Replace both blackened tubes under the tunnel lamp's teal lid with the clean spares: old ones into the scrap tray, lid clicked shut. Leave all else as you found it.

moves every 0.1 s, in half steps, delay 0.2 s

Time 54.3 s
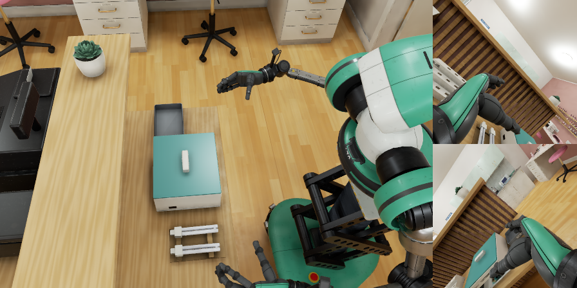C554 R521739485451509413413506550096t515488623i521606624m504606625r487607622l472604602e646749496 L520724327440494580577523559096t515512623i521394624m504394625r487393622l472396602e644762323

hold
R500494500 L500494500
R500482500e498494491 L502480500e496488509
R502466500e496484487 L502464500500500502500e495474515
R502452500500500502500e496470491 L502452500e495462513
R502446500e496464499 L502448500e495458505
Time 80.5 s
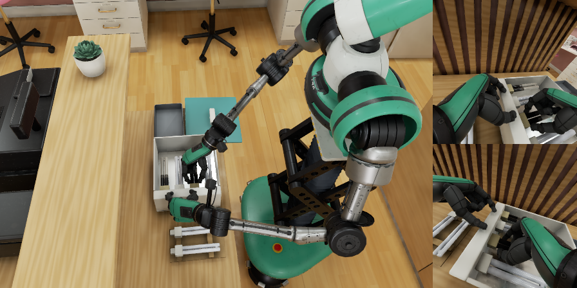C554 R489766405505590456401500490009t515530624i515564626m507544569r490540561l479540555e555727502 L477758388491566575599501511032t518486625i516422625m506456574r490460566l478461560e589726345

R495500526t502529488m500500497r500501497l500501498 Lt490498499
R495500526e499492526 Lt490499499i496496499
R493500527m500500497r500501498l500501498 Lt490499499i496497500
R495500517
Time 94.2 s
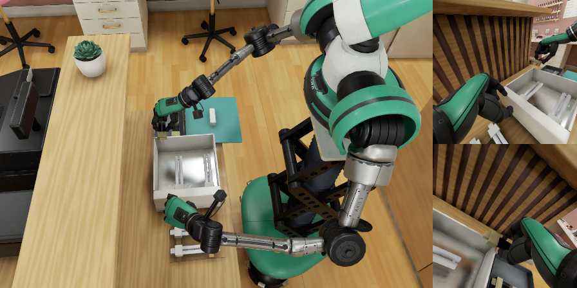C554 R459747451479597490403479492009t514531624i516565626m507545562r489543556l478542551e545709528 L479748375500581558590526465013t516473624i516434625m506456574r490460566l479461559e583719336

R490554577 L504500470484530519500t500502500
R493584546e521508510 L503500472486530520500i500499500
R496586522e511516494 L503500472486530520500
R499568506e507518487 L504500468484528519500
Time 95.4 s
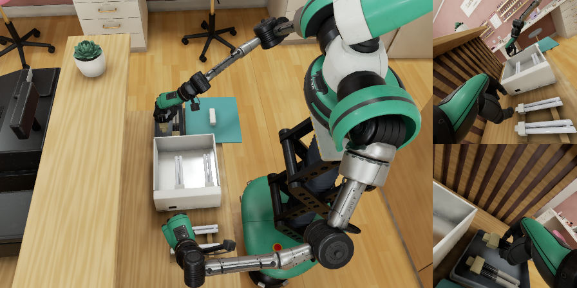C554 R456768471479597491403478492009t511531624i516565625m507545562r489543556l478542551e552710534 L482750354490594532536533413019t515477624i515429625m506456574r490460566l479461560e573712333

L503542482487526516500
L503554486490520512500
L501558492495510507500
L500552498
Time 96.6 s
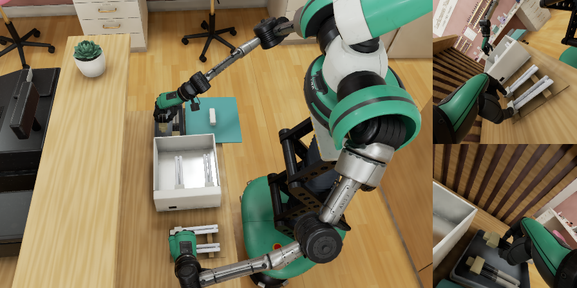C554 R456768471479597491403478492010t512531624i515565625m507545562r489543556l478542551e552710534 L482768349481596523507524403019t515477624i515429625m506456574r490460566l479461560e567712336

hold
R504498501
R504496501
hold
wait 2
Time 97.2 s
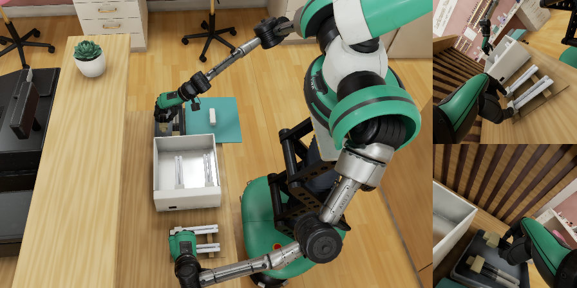C554 R456768471479597491403478492010t513531624i515565625m507545562r489543556l478542551e553710534 L482768348481596522507524403019t515477624i515429625m506456574r490460566l479461560e567712336

R502520500500498500500
R502540500
R502548500500498500500
R502544500
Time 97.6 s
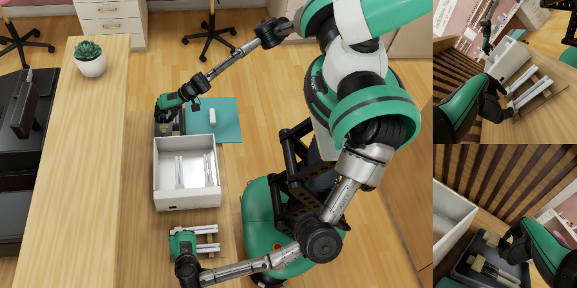C554 R456772471479597491403478491010t513531624i515565625m507545562r489543556l478542551e553712533 L482768348481596522507524403019t515477624i515429625m506456574r490460566l479461560e567712336

R502536500
R500526500t504524491i504477492
R500514500t501508498i501492498
Rt500499500i500501500
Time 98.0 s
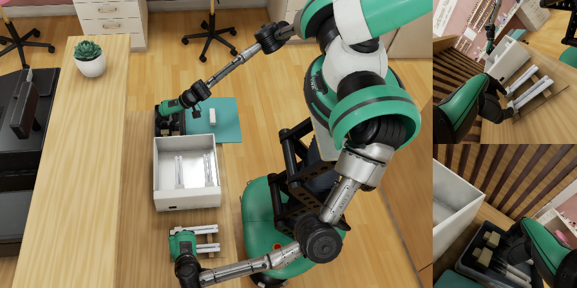C554 R457779471479597491403478491010t513530624i515565625m507545562r489543556l478542551e554714530 L482768348481596522507524403019t515477624i515429625m506456574r490460566l479461560e567712336

Rt500499500i500501500
Rt500499500i500502500
Rt500498500i500502500
Rt501494500i500504500m500499502r500499501l500499501
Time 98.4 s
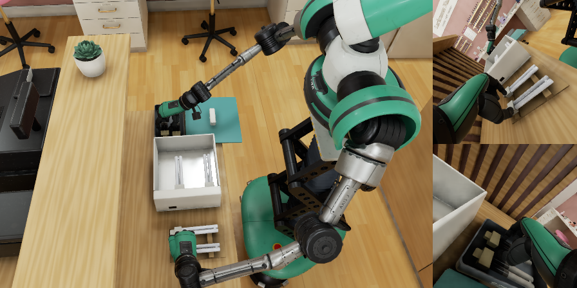C554 R457780471479597491403478491013t512528624i515567626m507545562r489543556l478542551e554715530 L482768348481596522507524403019t515477624i515429625m506456574r490460566l479461560e567712336

Rt502494500m500499506r500498504l500500503
Rt502496500i500501500m500498507r500499504l500499504
Rt502498500m500499507r501498504l502497504
Rm500500506r500499505l501498504
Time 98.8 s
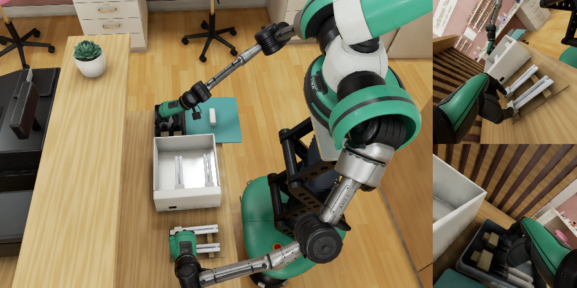C554 R457780471479597491403478491019t513524624i515571626m507544566r490541559l478541553e554715530 L482768348481596522507524403019t515477624i515429625m506456574r490460566l479461560e567712336

Rt502499501m500500502r500499505l501499503
Rm500500502r500501503l500500503
Rm500500502r500500502
hold
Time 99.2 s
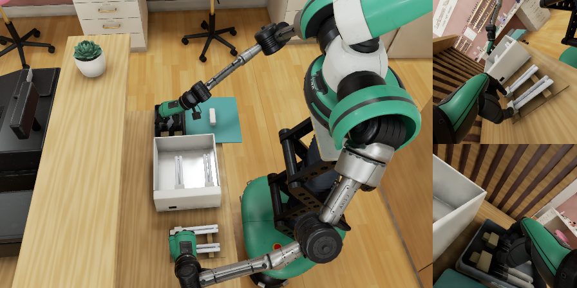C554 R457780471479597491403478491019t515523624i515571626m507543572r490540564l478539558e554715530 L482768349481596522507524403019t515477624i515429625m506456574r490460566l479461560e567712336

R500496500 L500502500
R500478500 L501518504
R500452500t500500499 L504534509
R500426500e493472527 L504536509
R500410500t499501500e490466531 L503530505
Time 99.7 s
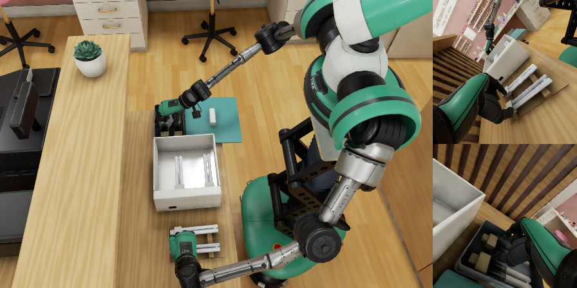C554 R457777471479597491403478491019t516522625i515571626m507543574r490540566l478539559e554714531 L483771349481596523507524403019t515477624i515429625m506456574r490460566l479461560e567713336

R500404500e489466526 L500524500
R500406498e490468522 L500522500t500497500i500503500
R500420498 L500514500t500495500i500505500
R500440500 L500506500498500500500
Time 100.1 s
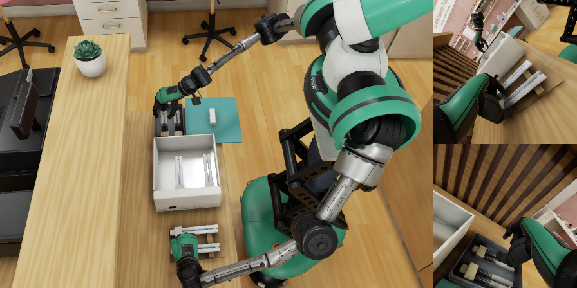C554 R457758471479597491403478491019t515523625i515571626m507543574r490540566l478539559e552708536 L483777350481596523507524403019t515477624i515429625m506456574r490460566l479461560e566714339

R500468500 Lt500496500i500505500
Lt500501500i500501500
Lt501495499i501506499m500500499r500500499l500500499
Lt501489497i502511497m500500497r500500497l501500497
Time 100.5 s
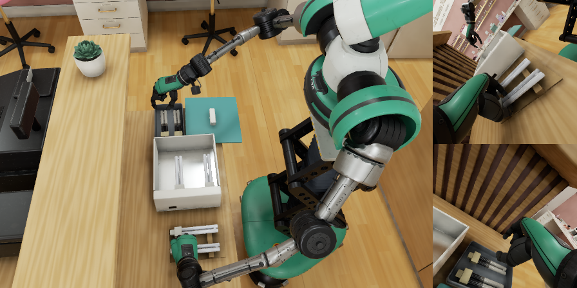C554 R457748471479597491403478491018t515523625i515571626m507543574r490540566l478539559e551704539 L483778350481596522507524403013t515473625i515433626m506456574r490460566l479461560e565714339

Lt501485496i502514496
Lm500500497r500500497
R500498498498500500500t500498500i500501500 L500494500t501486496i501514496m500500497r500500497l501500497
R502500488491498496500t500493500i500507500 L500470500m500500497r500500497
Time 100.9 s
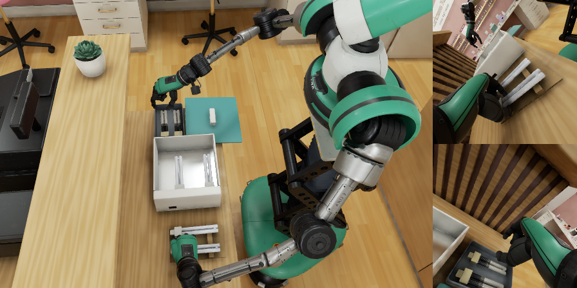C554 R457748471479597491403478490018t515523625i515571626m507543574r490540566l478539559e551704539 L483778350481596522507523403011t515472624i516435625m507456571r490460563l479461557e565714339

R504502478483498493500t500491500i500508500 L500442500m500500497r500500497
R508504467474498489500 L502414500i502513496m500500497r500500497l500500498
R510504459468496488500 L502398502
R510504455466494487500 L498400512502492498500m500500497r500499497l500500498
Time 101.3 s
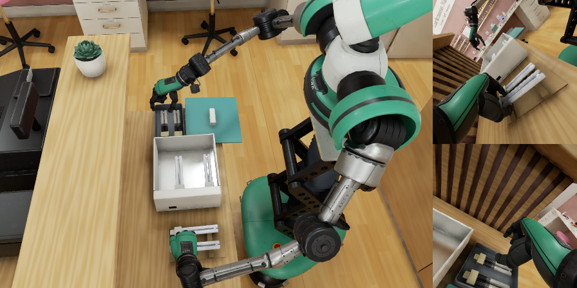C554 R458748466484597479402482492030t515516625i515578626m507543574r490540566l478539559e550704538 L483767350481596521507523403011t515472624i515436625m507456568r490460560l479461554e569713336

R509504453464496485500 L496418524502484498500
R509506451464496485500 L491444535504474499500m500500497l500499499e529500485
R510508447464496485500 L488466543505466497500e530506491
R510512447466494487500 L484482552505462497500m500499498r499499499l500499499
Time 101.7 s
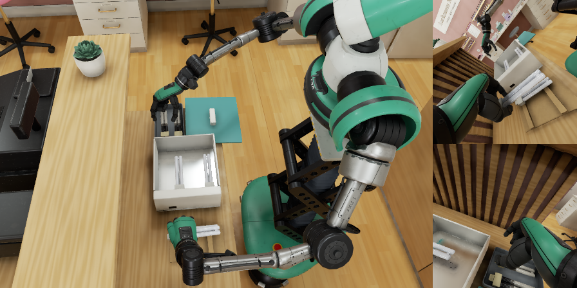C554 R460749455496589455401491492031t515514625i515579626m507543574r490540566l478539559e550707536 L482750354479596520518524405011t515472624i515436625m507456565r491460557l479461552e574711332

R508518455466496487500 L483492556504462499500
R506522469474496489500 L483498558504462499500
R503522484481498492500 L484500554502462498500r500498499l500499499
R501512494 L486498554502462498500
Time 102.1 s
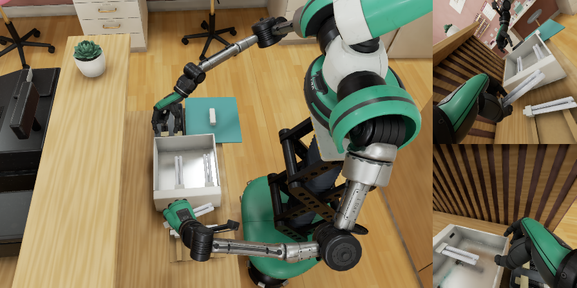C554 R463752446505578437401498490032t515514625i515579626m507543574r490540566l478539559e550709533 L478748363476596517541525412011t515472624i515436625m507455563r490459557l479460552e578714332

R500504500496500499500 L486498554502462498500
R500500502 L484498554504462499500
L484500552504462499500
L484500554503460496500
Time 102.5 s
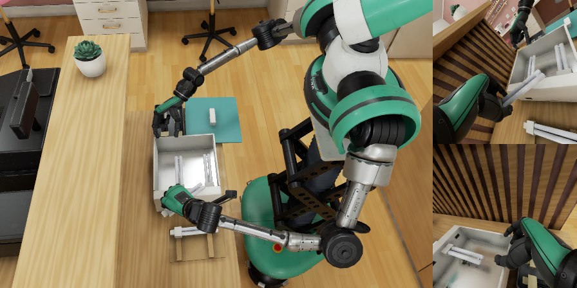C554 R463754444508573432401500489032t515514625i515579626m507543574r490540566l478539559e550710532 L474748376474596511566526430011t515472624i515436625m507455563r490457556l478459551e582719336

L484498554503460496500
L484496554502462498500e492538564
L484498552502462498500
L484500552502460498500
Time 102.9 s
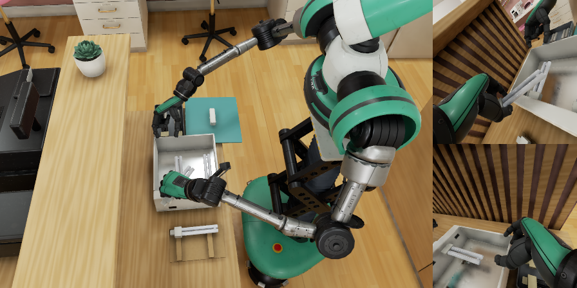C554 R463754444508573432401500489032t515514625i515579626m507543574r490540566l478539559e550710532 L471748386474596506582525449011t515472624i515436625m507455563r490457556l478459551e581723343

L482498554502460498500
L481498556502462498500
L482502554501462496500e477512571
L484512552501462496500e474504554
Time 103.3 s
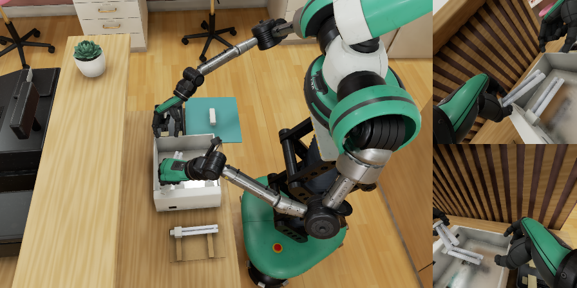C554 R463754444508573433401500489032t515514625i515579626m507543574r490540566l478539559e550710532 L467748397474597501593525475011t515472624i515436625m507455563r490457556l478459551e578730359

L486520544502464498500e474500540
L490534531502476498500e483498517
L494544519500488498500e489494496
L499546508e493494482
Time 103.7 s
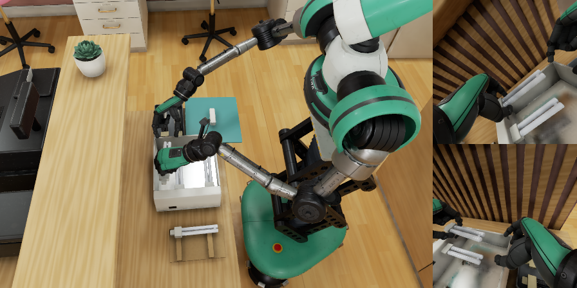C554 R463754444508573432401500489032t515514625i515579626m507543574r490540566l478539559e550710532 L463752407477597496597524502011t515472624i515436625m507455563r490457556l478459551e572732371

L500538500500498500500e499498486
L500528498e503500493
L500516500
L502508500
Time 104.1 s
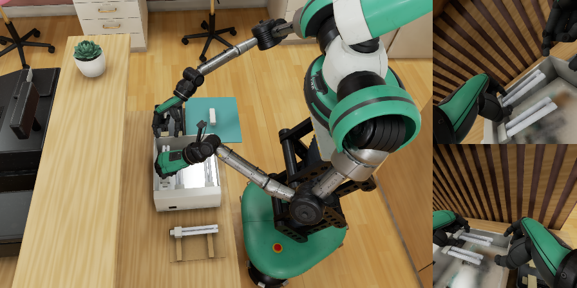C554 R463754444508573432401500489032t515514625i515579626m507543574r490540566l478539559e550710532 L463760408477597495597523504011t515472624i515436625m507455563r490457556l478459551e571731369

L502504500
hold
hold
hold
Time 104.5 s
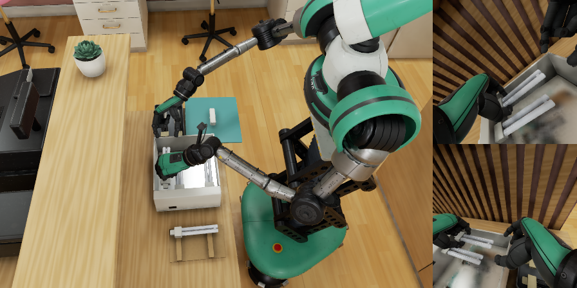C554 R463754444508573432401500489032t515514625i515579626m507543574r490540566l478539559e550710532 L463761408477597495597523504011t515472624i515436625m507455563r490457556l478459551e571731369

hold
R500512500 L496506497500502498500
R502526502500498498500 L495514495499504494500
R501528504 L495516493499504494500
R499522506 L500512492
R501518504
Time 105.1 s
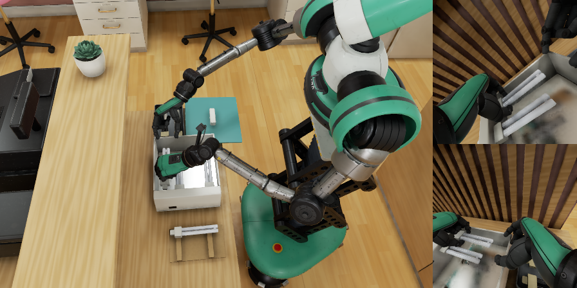C554 R463758445509573433401501488032t515514625i515579626m507543574r490540566l478539559e550711531 L462763407480598495598520502011t515472624i515436625m507455563r490457556l478459551e570730368

R501516506
R500518508 L500500500
R500520508
R500520508t496500499i499501499
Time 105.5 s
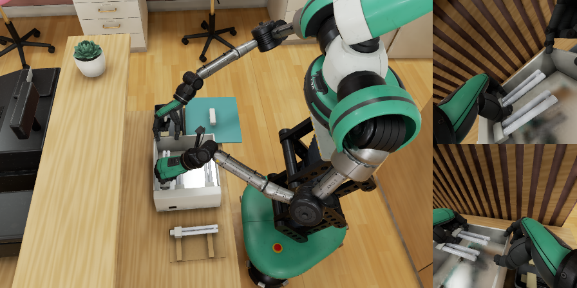C554 R463760445509573432401501488032t518514625i516579626m507543574r490540566l478539559e550712530 L462764406480598495598520502011t515472624i515436625m507455563r490457556l478459551e571730368

hold
Rt494500499i498502499
Rt492500499i497502500 Lt500486496l500499500
hold
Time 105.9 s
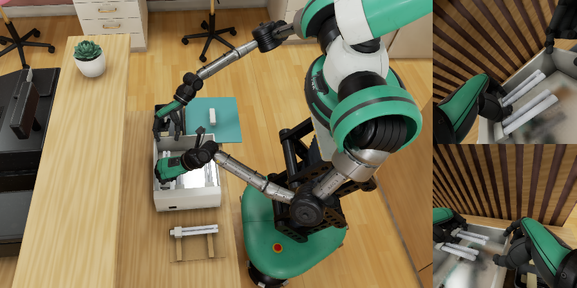C554 R463761445508573432401500488031t519514624i517578625m507543574r490540566l478539559e550712530 L462764406480598495598520502011t515472624i515436625m507455563r490457556l478459551e571730368

Rt491500500
Rt491499500i497502500
Rt490499500
Rt489500500i496502500
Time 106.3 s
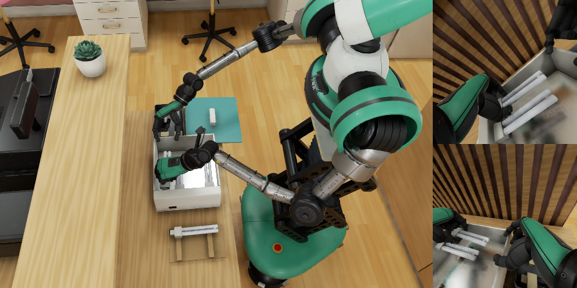C554 R463761445508573432401500488032t517514625i515579625m507543574r490540566l478539559e550712530 L463764406480598495598520502011t514472624i515436625m507455563r490457556l478458551e570730368

hold
Rt489500499 L497500504
Rt489500499i497502500
Rt489500499 L495500503
Rt489500499
Rt488500499i498503500
hold
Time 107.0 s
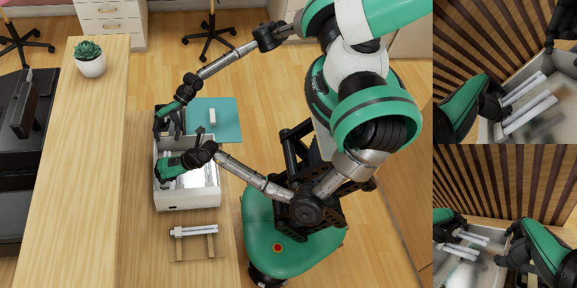C554 R463761445508573432401500488032t517514625i514579625m507543574r490540566l478539559e550712530 L462764407480598495598520502011t514472624i515436625m507455563r490457556l478458551e570730368

L498502502500498498500
Rt488500499 L498504500503494496500
L497504495503492496500
Rt487500499 L497502493
Rt487500498i499502499 L498502491496496499500
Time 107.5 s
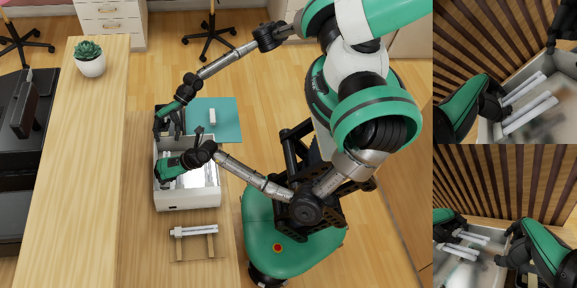C554 R463761445508573432401500488032t516514625i514579626m507543574r490540566l478539559e550712530 L462765406482598496598519505011t514472624i515436625m507455563r490457556l478458551e570730369

L496504489492494500500
L495506493492494499500
Lt502486496
Rt486499499
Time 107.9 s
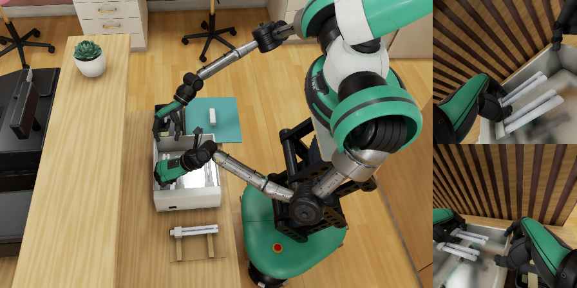C554 R463761445508573432401501488031t516515624i515579625m507543574r490540566l478539559e550712530 L462765404482598493598519508011t514472624i515436625m507455563r490457556l478458551e570730369

Ri499502501 L494502499498500500500
hold
hold
L498500491
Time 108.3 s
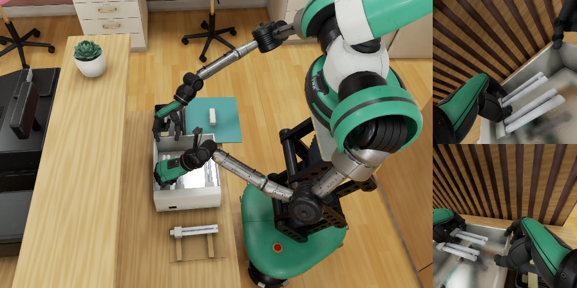C554 R463761445508573432401501488032t516515624i515580625m507543574r490540566l478539559e550712530 L462765404482598491598518508011t514472624i515436625m507455563r490457556l478458551e570730370

Rt485499498 L499500482t504485496
L500502478
Rt485499498 L503502474
L506502471t499485496
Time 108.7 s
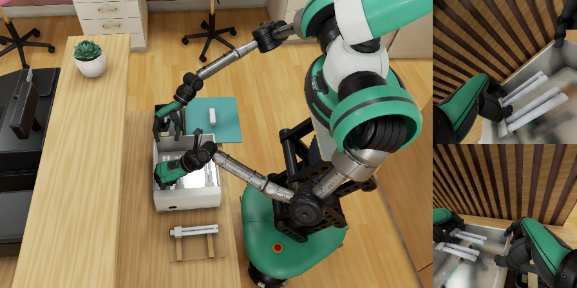C554 R463761445508573432401501489032t516514624i515579626m507543574r490540566l478539559e550712530 L463765402482598491598519508011t516472624i516436625m507455563r490457556l478458551e570730369

Ri498502499 L506502471
Rt484499498 L503502472t496489497
Rt484500498 Lt498490497i501517495
hold
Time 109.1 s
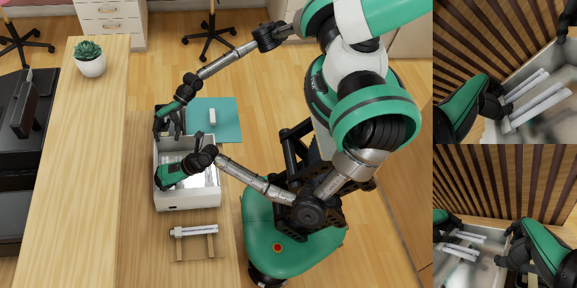C554 R463761445508572431401501489032t516514624i515579625m507543574r490540566l478539559e550712530 L463765400482598492598519507009t519468623i517432626m507455563r490457556l478458551e572731366

hold
L500502490
Rt483500498 L498502502t497493498i500513497
L497502504t500497499i500504499
L498500500t502500500i501499500
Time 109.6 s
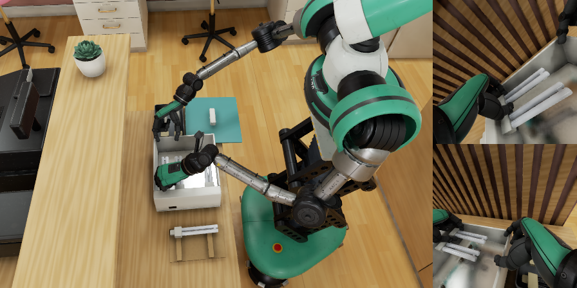C554 R463761445509572432401501489032t516514624i515579625m507543574r490540566l478539559e550712530 L463765400482598491598519507009t519468623i517432626m507455563r490457556l478458551e572731367

Lt502501500i501499500
Ri499502501
Lt500501500
hold
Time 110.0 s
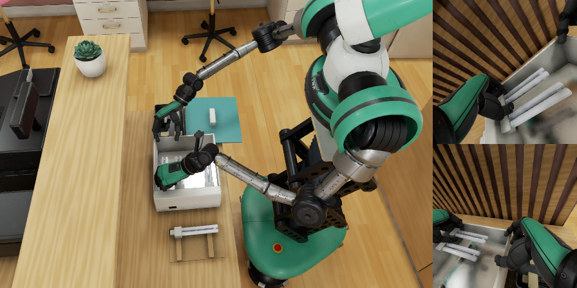C554 R463761444509573432401501489032t515514624i514580625m507543574r490540566l478539559e550712530 L464765400482598491598518508011t520469624i517430627m507455563r490457556l478458551e572731367

L498498500i500500499
L498484500t500501500
L500464502
L502434502
Rt485500498i500501499 L508422501500502500500t499505500i499497500m500500502r500501501l500501501
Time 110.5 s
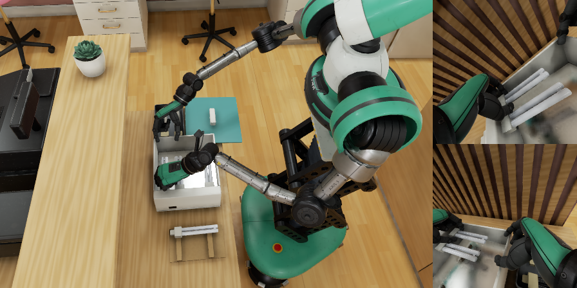C554 R463761444509573432401501489033t515514624i514580626m507543574r490540566l478539559e550712530 L464764400483598491598518508011t520469623i518430626m507455563r490457556l478458551e572731367

L509434494498514498500t497506501i498498500m500501506r500501502l501502504
Rt485500498 L509454485494528497500t496506501m500502507r500502506l500501503
Rt485500498 L510470478494536497500m500501507r500501504l501502506
Ri499501500 L513482472494540497500t498502500m499500506r500503504l500500503
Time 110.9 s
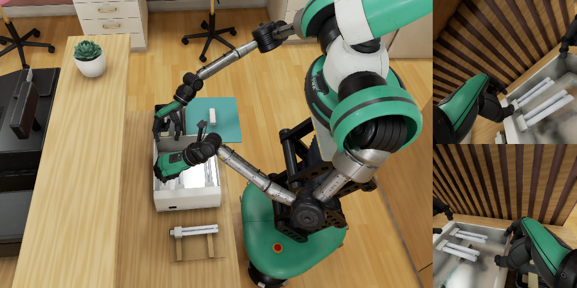C554 R463761444509573432401501489032t515514624i515580625m507543574r490540566l478539559e550712530 L466748398482598491598518498017t518475624i516429626m507457568r490458558l478460554e570729362

L515494466494540497500i500501500r500502503l500500503
Rt486500498 L513500464494540497500t499501500r500501503l500500502
L513502466494540497500r500500502
L510502467494538497500m500500501
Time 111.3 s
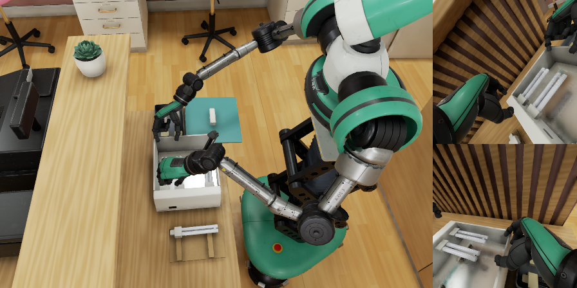C554 R463761444509573432401501489032t515514624i515580625m507543574r490540566l478539559e550712530 L469746392481598492595516473019t516477624i516429626m506457573r490461563l478460557e572726353

L510504469494538497500r500499502l501500501
L510504469494540497500
Ri499500500 L510502469494540497500
L510502469494538497500l500501501
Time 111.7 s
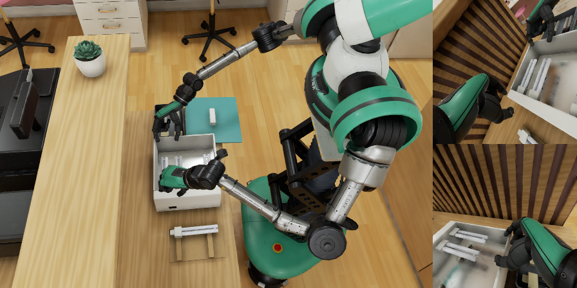C554 R463761444509573432401501489032t515514624i515580625m507543574r490540566l478539559e550712530 L472746384481598493581512443019t515477624i516429626m506457574r490460565l479460559e575718339

Rt486500499 L512504468494538497500
L513506464494538497500
Rt487500499 L513508462494540497500
L513512462494540497500
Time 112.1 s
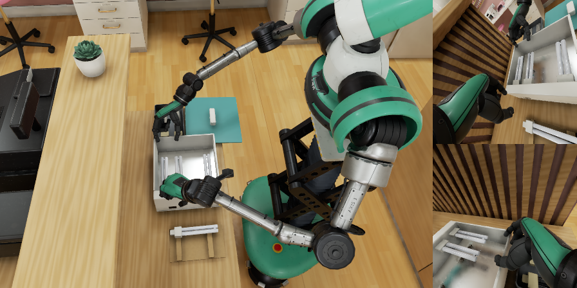C554 R463761444509573432401501489032t515514624i515579625m507543574r490540566l478539559e550712530 L475747378481598495565509425019t515477624i516429626m506457574r490460566l479461560e575713333

L511516465494538497500
L510520469494538497500
L509526475495540495500
L506532479493538497500
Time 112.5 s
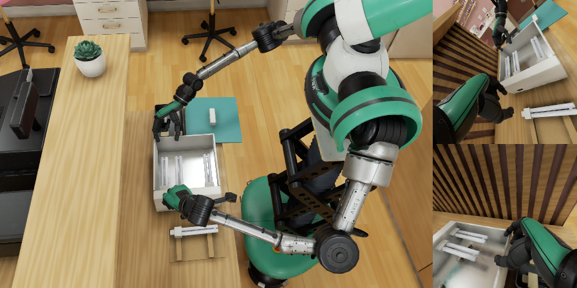C554 R463761445509573432401501489032t515514625i515579625m507543574r490540566l478539559e550712530 L479750369481598497538504407019t515477624i516429626m506457574r490460566l479461560e574709329

L505548483494532497500
L503560486496526497500
Rt488500498 L501562492
L498554500498504500500
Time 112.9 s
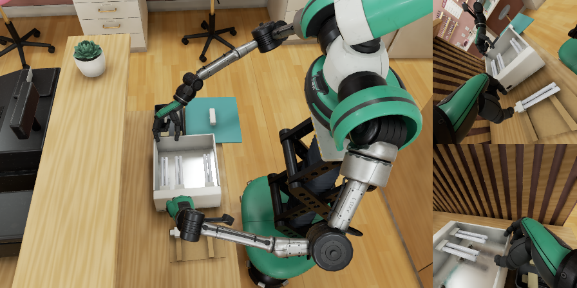C554 R463761445509573432401501489032t516514625i515579625m507543574r490540566l478539559e550712530 L481758365483598498516501401019t515477624i516429626m506457574r490460566l479461560e572709330

L500538502
L497518504
L498508502
hold
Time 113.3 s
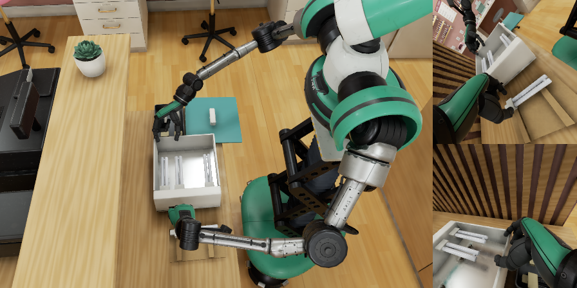C554 R463761445509573432401501489032t516514624i515579625m507543574r490540566l478539559e550712530 L481767364483599498512500401019t515477624i516429626m506457574r490460566l479461560e570711333

hold
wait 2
L499518506
Rt487499499 L500534510
L500538510500500498500
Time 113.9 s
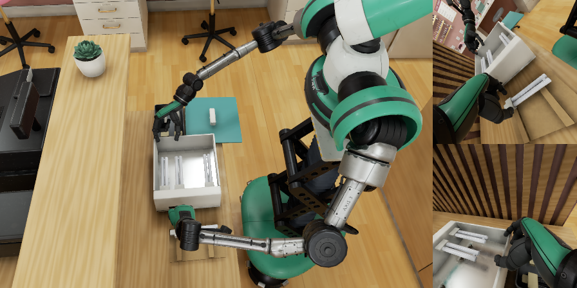C554 R463761445509573432401501489032t516514624i515579625m507543574r490540566l478539559e550712530 L481768364483598498513500401019t515477624i516429626m506457574r490460566l479461560e570712334

L499530506
L497528504
Rt487499499 L498524502
L498514502
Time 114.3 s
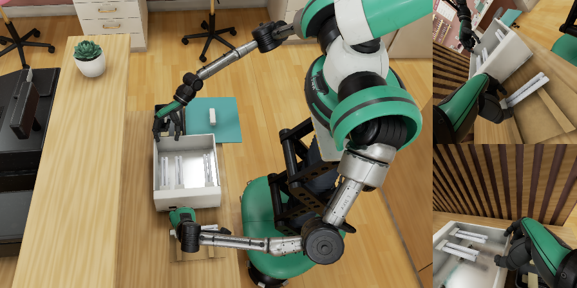C554 R463761445509573432401501489032t516514624i515579625m507543574r490540566l478539559e550712530 L481776365484599498513500401019t515477624i516429626m506457574r490460566l479461560e569714336

Ri498501501
L500502502
Lt500497500i500504500
Rt488500499 L498500502t500495500i500506500
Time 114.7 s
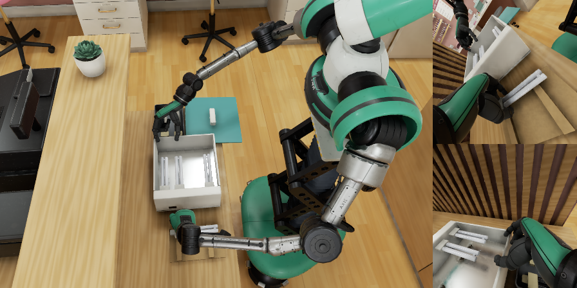C554 R463761445509573432401501489032t516514624i515579626m507543574r490540566l478539559e550712530 L481778365484599498512500401019t515477624i516429626m506457574r490460566l479461560e569714337

Ri499500499
Lt500496500i500506500
Lt500499500
Lt500495499i500506498m500500499l500500499
